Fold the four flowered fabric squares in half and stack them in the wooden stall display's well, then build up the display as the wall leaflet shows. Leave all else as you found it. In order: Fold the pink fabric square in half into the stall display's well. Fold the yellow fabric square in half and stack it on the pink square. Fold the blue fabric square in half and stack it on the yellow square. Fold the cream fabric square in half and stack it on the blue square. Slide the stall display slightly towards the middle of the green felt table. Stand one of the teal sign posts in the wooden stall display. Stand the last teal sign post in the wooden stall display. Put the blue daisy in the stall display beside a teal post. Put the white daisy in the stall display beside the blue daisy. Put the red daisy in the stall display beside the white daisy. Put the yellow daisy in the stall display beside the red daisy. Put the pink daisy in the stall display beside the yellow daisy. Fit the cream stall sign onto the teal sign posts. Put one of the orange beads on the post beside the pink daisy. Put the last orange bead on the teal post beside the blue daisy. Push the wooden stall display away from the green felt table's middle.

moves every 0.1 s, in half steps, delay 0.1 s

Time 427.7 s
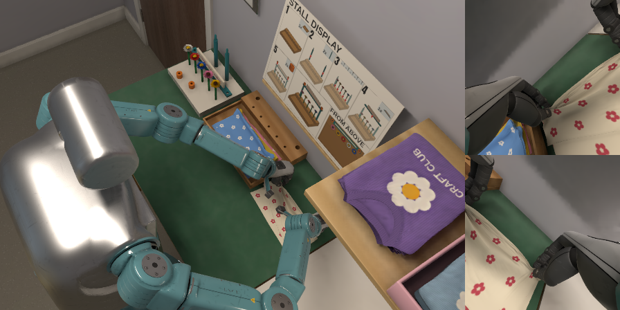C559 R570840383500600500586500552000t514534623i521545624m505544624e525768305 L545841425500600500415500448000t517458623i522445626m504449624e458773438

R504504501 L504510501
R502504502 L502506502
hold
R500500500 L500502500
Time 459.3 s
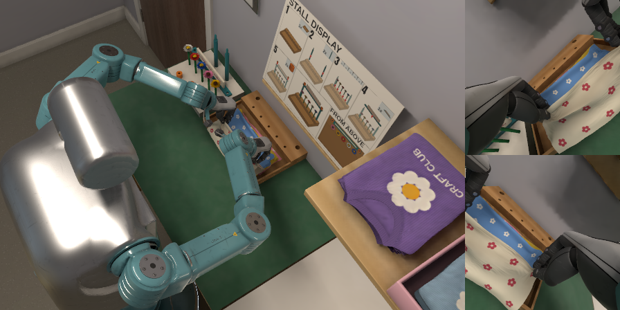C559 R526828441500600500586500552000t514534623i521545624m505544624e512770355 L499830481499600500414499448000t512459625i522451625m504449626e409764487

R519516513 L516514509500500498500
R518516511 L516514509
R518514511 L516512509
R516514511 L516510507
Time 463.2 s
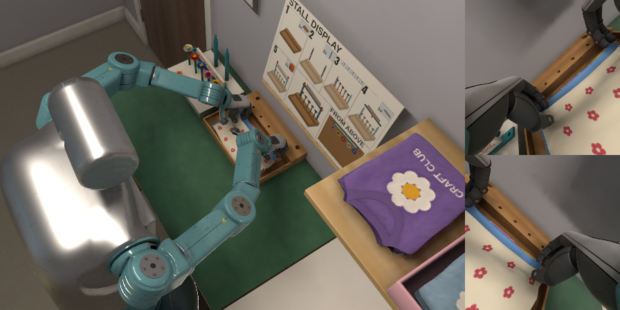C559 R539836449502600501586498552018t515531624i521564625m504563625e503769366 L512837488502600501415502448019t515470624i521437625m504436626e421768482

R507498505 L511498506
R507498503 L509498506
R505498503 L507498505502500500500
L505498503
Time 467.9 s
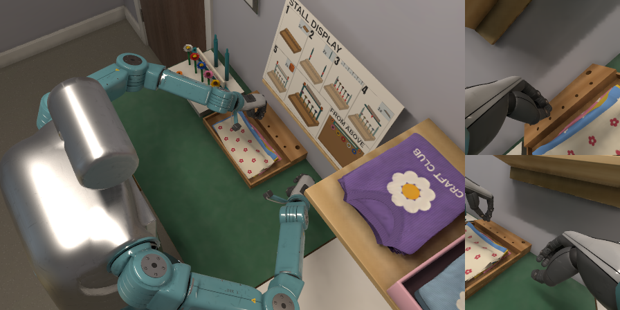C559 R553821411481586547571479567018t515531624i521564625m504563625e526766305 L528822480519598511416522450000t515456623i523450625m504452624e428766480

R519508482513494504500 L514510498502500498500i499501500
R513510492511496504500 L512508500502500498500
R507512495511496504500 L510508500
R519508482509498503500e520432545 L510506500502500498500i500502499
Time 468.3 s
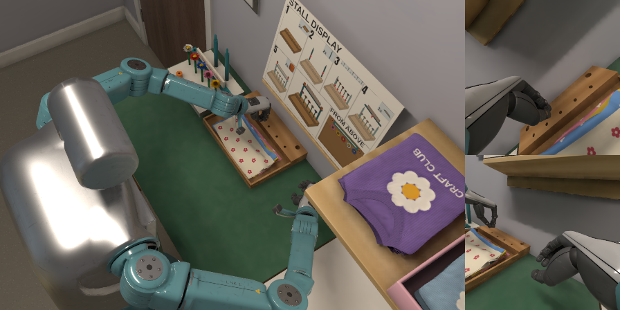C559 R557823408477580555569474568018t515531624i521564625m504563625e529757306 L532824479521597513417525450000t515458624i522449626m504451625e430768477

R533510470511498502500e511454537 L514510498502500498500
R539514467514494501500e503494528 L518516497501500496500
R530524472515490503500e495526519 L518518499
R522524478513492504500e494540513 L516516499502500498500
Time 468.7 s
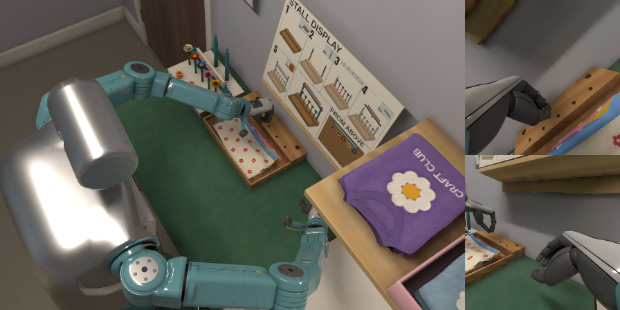C559 R562824403475575561568469567018t515531624i521564625m504563625e532748313 L534826479523596513417526450000t515458624i522449626m504451625e433769475

R519520482513494504500e490538512 L511512502504500497500
R516516485511496504500e490536512 L508512501
R512512490507496503500e492530510 L506510501
R509510494504498501500 L504506501
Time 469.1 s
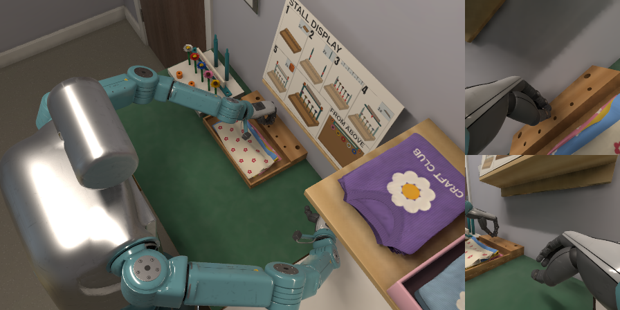C559 R566828399469569566565465567018t515531624i521564625m504563625e530756316 L537829479524596515418528451000t515458624i522449626m504451625e435771472

R508506497 L502504500500500498500
R502502498502500500500 L502500500
hold
hold
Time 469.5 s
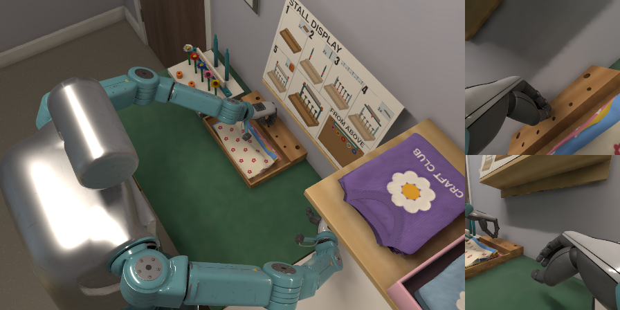C559 R568829398468567567564463567018t515531624i521564625m504563625e529759317 L538830479525596515418529451000t515458624i522449626m504451625e435772471

hold
L500506500
L502510500
L502516500502498500500
L502516500
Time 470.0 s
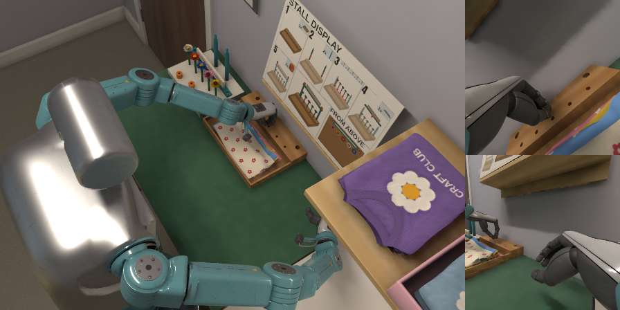C559 R568829398468567567564463567018t515531624i521564625m504563625e529759317 L538831479525596515418529451000t515458624i522449626m504451625e436772471

L500516500
L500510500
hold
L502500500
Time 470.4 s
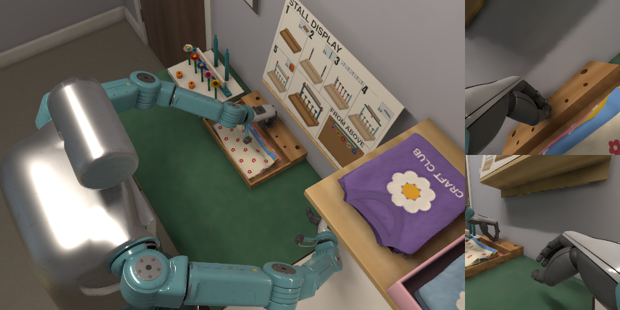C559 R568829398468567567564463567018t515531624i521564625m504563625e529759317 L538834479525596516418530450000t515458624i522449626m504451625e436774469

hold
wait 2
L500502500
L500506500
L500510500
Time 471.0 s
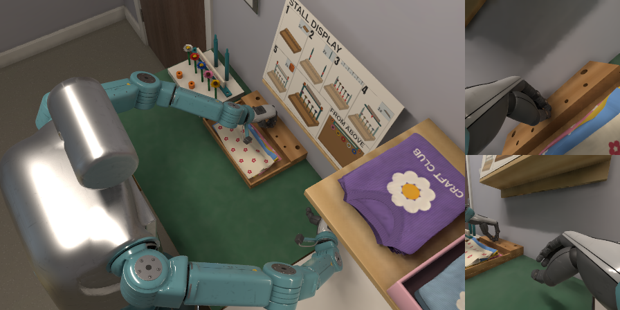C559 R568829398468567567564463567018t515531624i521564625m504563625e529759317 L538834479525595516418530450000t515458624i522449626m504451625e437774469

L498510500t501493498i499506498m500502499
L498512500t503480491i498514493m500506496
Lt505470483i497522488m501510493
L500510502t504471483m501510494
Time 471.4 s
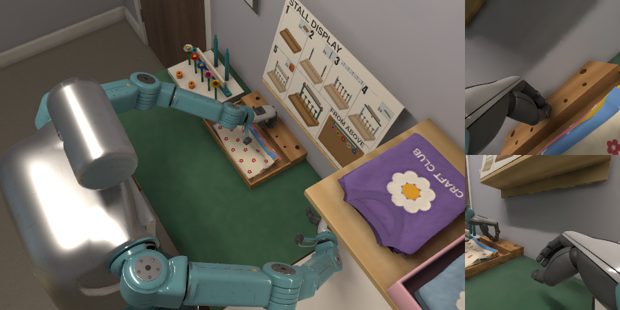C559 R567829398468567567564463567018t515531624i521564625m504563625e529759317 L538835479526595516419530450000t514456623i523450625m504451625e437774468

Lt503479488i497515492m501507496
L498508502t505475485i498519489m501509495
Lt506474485i499521489
Li500522488
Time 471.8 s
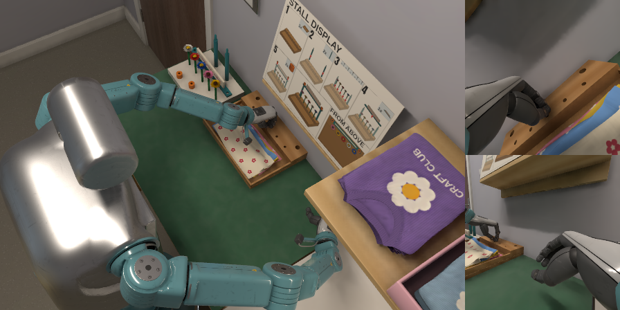C559 R567829398468567567564463567018t515531624i521564625m504563625e529759317 L538836479526595516419530450000t513453621i519449625m504452623e437774468

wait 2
L498510500i498522488
L496510499t506473486i498522489
L493510497
L491512495
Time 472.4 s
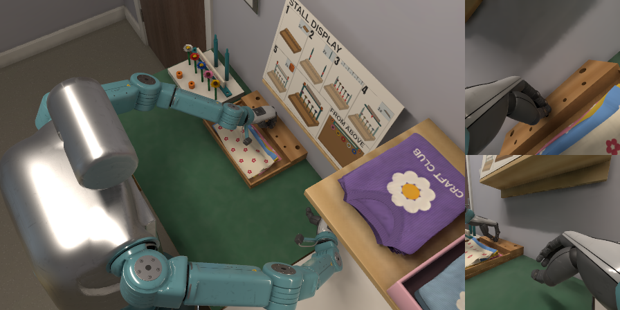C559 R567829398468567567564463567018t515531624i521564625m504563625e529759317 L538836479526595516419530450000t513452621i521451625m504452624e437775468

L487512494t506474485
L484512493t506475486i497521489
L482512493t504482490i498516492m500508496
L482512491t503489494i499511495m500505498
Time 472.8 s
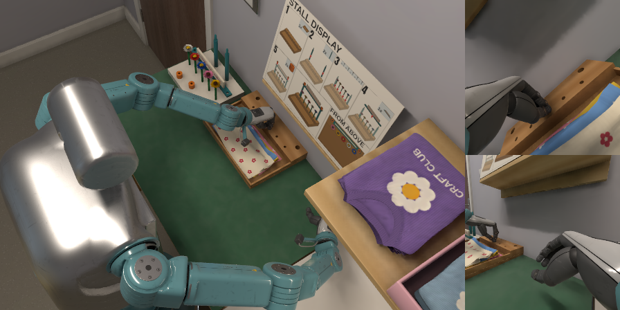C559 R568829398468567567564463567018t515531624i521564625m504563625e529759317 L536836478526595516419531451000t513451621i522452625m504450624e435775469

L482512491t502496497i500505498m500502500
L482512493t501504500i501500500m500500501
L482512491t500506501i499498501m500499501
L482514491
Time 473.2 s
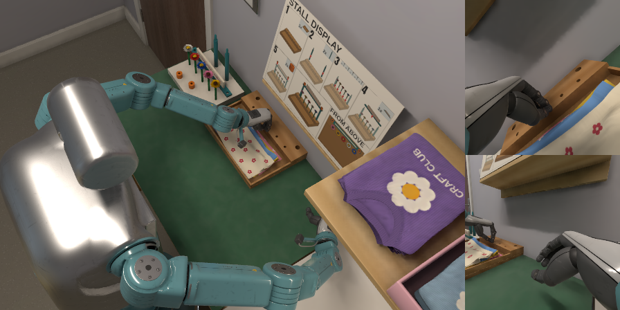C559 R567829398468567567564463567018t515531624i521564625m504563625e529759317 L534835476526595516419531451000t513454621i524451625m503449625e433776470

L482514491
L485508495m501502499
L489502494t501500500
L491504494m500502500
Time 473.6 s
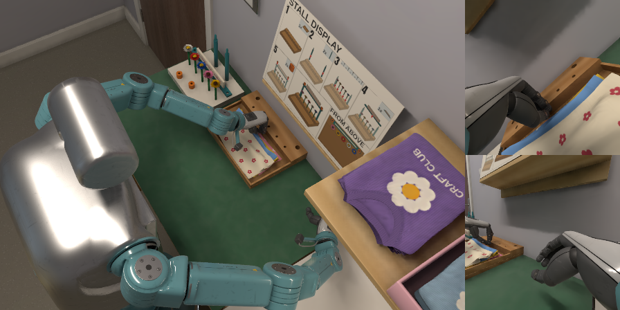C559 R568829398468567567564463567018t515531624i521564625m504563625e529759317 L530837475525595516419530450000t513457622i523450626m503448626e430777471

L493506495m500502500
L493508497t502494498i499505498m500505498
L496508499t504481493i498513494m501509496
Lt506470485i497520489m502513493
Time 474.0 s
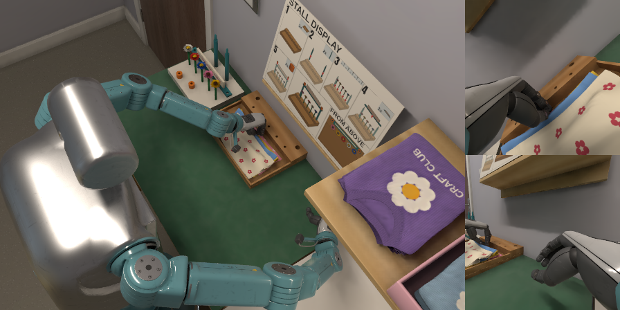C559 R568829398468567567564463567018t515531624i521564625m504563625e529759317 L529838474525596516418530450000t513456622i523452625m503450626e429778471

Lt506471485m502512493
Lt504477487i495513493
Lt505479488i497517490
Rt500502500i500498500m500497500 Li498517490
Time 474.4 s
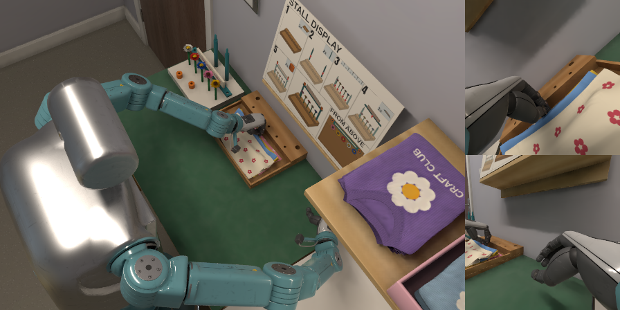C559 R568829398468567567564463567018t515531624i521564625m504563625e529759317 L529839474525596516418530450000t514447619i521454624m505451625e429778471

R497498505498502498500t500503500m500499500 L500496500t503489494i498511494m500507495
R494494511494504499500t501513496i500492497m500496498 L502494500t501506502i499496500m499496499
R489488518489504498500t499500500i500499500m500499500e505482483 L502490502t501518505i500488502m499492500
R484486525487506498500t501508498i500495499m500496499 L502488502498500502500t501520505i500486502m500490500
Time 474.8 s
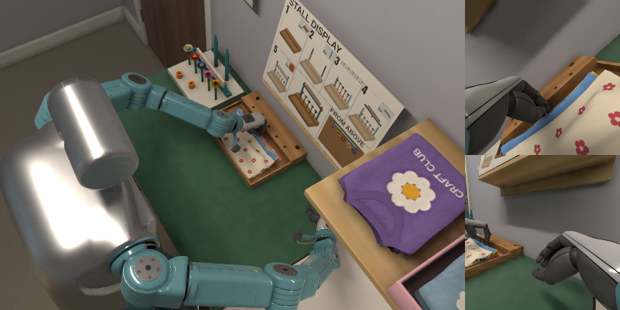C559 R567828400470569566565465567007t516538623i521559624m504561624e530758316 L529838474525596516418530450000t514447619i521453623m504448625e429778471

R481482530485508497500t499495502i500503502m500500501 L500484502m500492501
R476482537483508495500t500502500i500499500m500499500 L500482502498500502500t501520506i501487504
R473482541479508494500t499495502i500502501m500501501 L500482502t501521506
R471486544477510494500t500497501 L502484500498502502500t500521506i502487505
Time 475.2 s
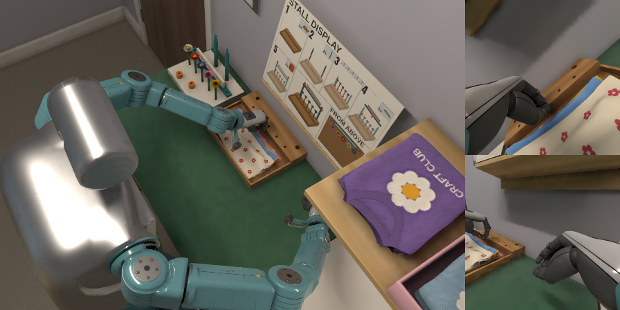C559 R563825406475577559568471567008t515537624i521559625m504559625e531754313 L529835474524596515418528450000t513447618i521451622m504446623e429776472

R469488544477510496500 L500484500497500505500i502487505
R473492541477510496500e477568498 L499484504497500505500t499521505i503487505m500493503
R479494540477510494500e481556518 L494484509497500505500t500511502i500494501m500497501
R481496542479512494500e490534534 L490486514497500507500t501503500
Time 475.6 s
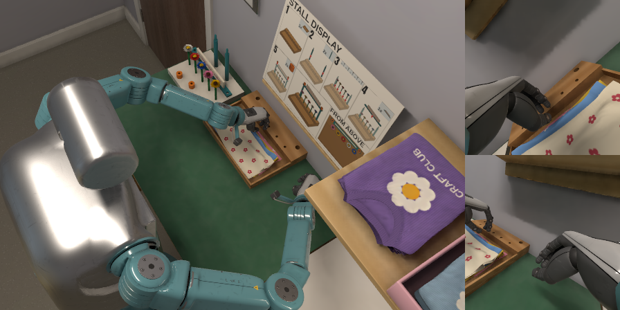C559 R557824415482587546572480566011t515534625i521560625m504560625e528762311 L529831474521597513417525450013t513467623i524439627m504439626e429774474

R479494544479512494500e494516548 L487486519495500507500t501500501i498500499
R479494544479512494500e496504556 L483488521495500507500
R477496545479510494500 L480490524497500507500t501499501i499501500
R476498547477510494500 L478492526497500507500m500501500
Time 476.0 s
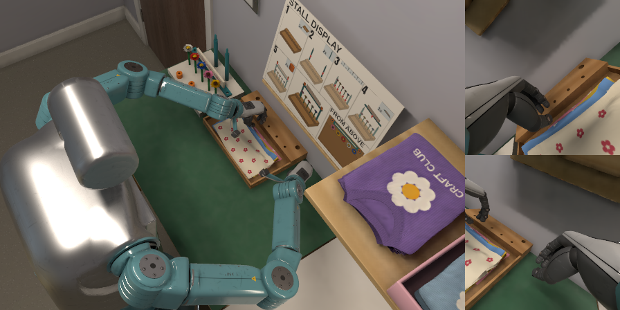C559 R553823424489594533577487563011t515534625i521560625m504560625e526766320 L526829478517598510416519449014t514468624i522439626m504439626e427771477

R474500549477512494500 L479494528495500507500t501499501i499501499
R471500552478512492500 L477496531495500507500
R468506559478512492500 L468500538494500509500
R465512563478510492500 L463502543494500509500e476478523
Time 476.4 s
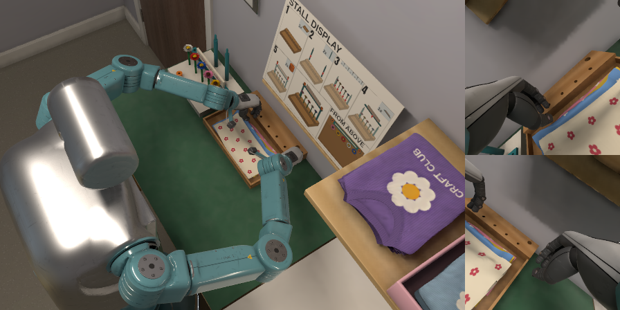C559 R547823434496598518581493558011t515534625i521560625m504560625e524766336 L521828484511599507415514449012t514467624i521440625m504440626e424768480

R466520561480510491500 L463502545494500509500
R471522552484510491500 L470504538495500509500
R478524536488508492500 L478508526495500507500
R486526523491504495500 L486514515497500505500
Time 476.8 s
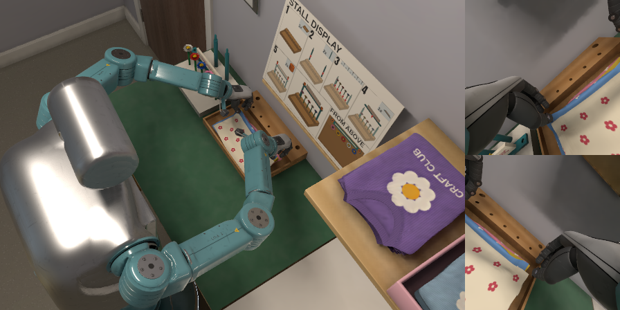C559 R541827445502600504585496553011t515534625i521560625m504560625e514765356 L513828493505600503415506448012t515467625i521440625m504440626e419765484

R492530514 L492522510
R494530509 L497528505
R495526507 L498526502
R499520504 L498520500
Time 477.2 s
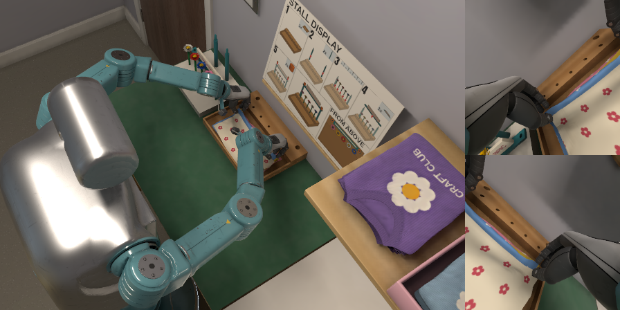C559 R539833448503600501585497552011t515534625i521560625m504560625e508767363 L512833494504600502415504448012t515467625i521440625m504440626e418766484

L500510500
hold
hold
hold
R500504500 L500504500
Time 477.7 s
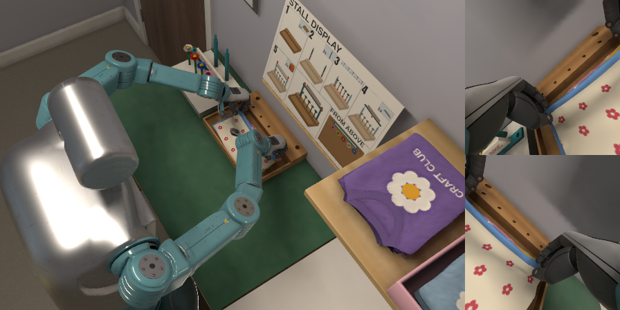C559 R539835448503600502585496552011t515534625i521560625m504560625e506768364 L512835494504600502415504448012t515467625i521440625m504440626e419767483

R500510500 L500510500
R500516500 L500514500
R500518500 L500516500
R500514500 L500514502
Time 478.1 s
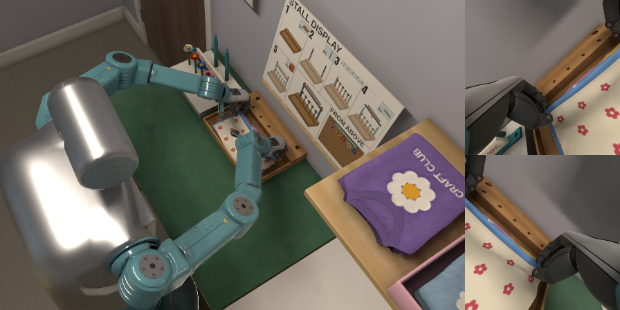C559 R539837448503600502585496552011t515534625i521560625m504560625e505769365 L512837494504600502414504448012t515467625i521440625m504440626e419768483

R500508500 L500510500
R500506500 L500506500
hold
hold
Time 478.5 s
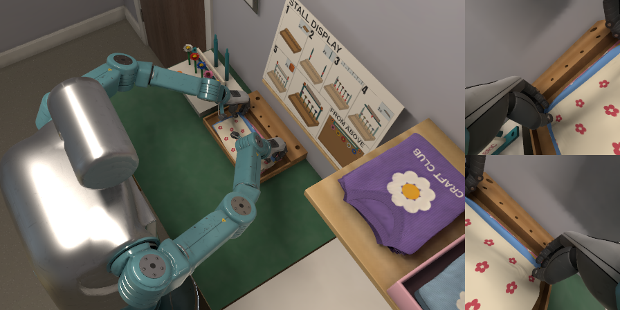C559 R539839448503600502585496552011t515534625i521560625m504560625e504769365 L512839494504600502415504448012t515467625i521440625m504440626e419769482

R500502500 L500502500
hold
R500504500t500499500 L500502500
L500502500
Lt501500500
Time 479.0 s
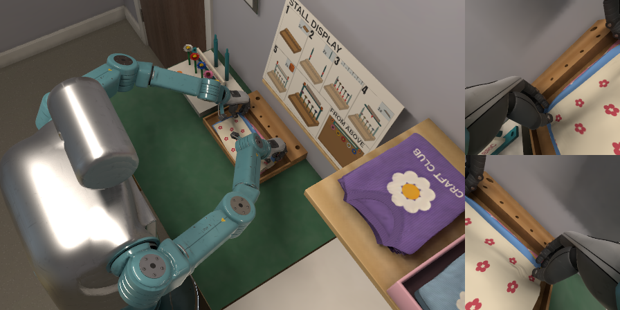C559 R539840448503600502585496552011t515534624i521560625m504560625e503770366 L512839495504600502415504448012t515467625i521440625m504440626e420769482

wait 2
L500502500
R500502500 L500504500
R500504500
Rt500499500
R500504500 L500504500
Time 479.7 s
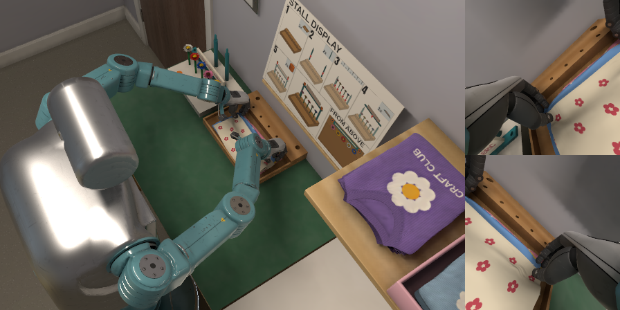C559 R539840448503600502585496552012t515534624i521560625m504560625e503770366 L512840495504600502415504448012t515466624i521440625m504440626e420769482

Ri501500500
Lt500501500
R500504500 L500504500
hold
hold
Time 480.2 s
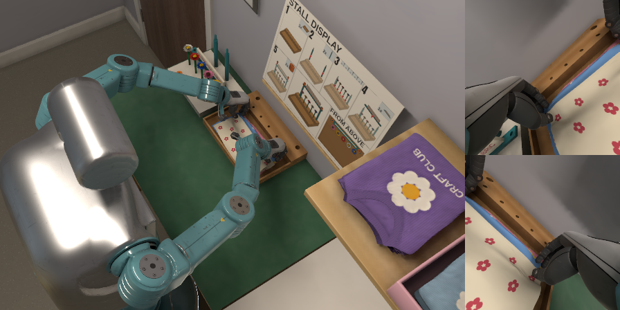C559 R539840448503600502585496552012t515534624i522560625m504560625e503770366 L512840495504600502415504448012t515466624i521440625m504440626e420769482

Li501500501
R500502500i499500500 L502502500
R500494500 L502494500
R498484500t500498501 L500484500
R498474500 L500474500
R497466496t501500500 L496466499500500502500i499500499
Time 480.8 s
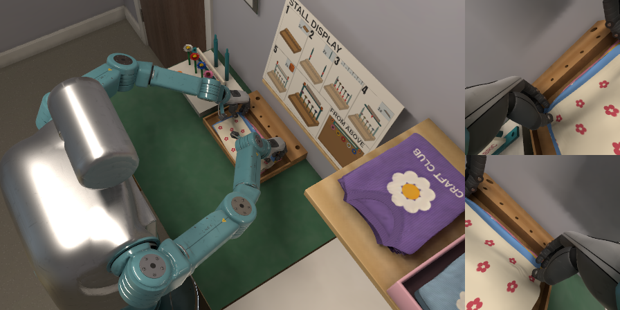C559 R539838448503600502585496552013t515532625i521560625m504560625e504769365 L512838495503600502415504448012t515467624i522440626m504440626e419769482

R489460486500500502500t500501500 L481462495499500504500
R481462471499500504500 L462462494497500505500
R470472459497500505500t500501500 L448472491497500505500
R466484455497500505500 L441482488
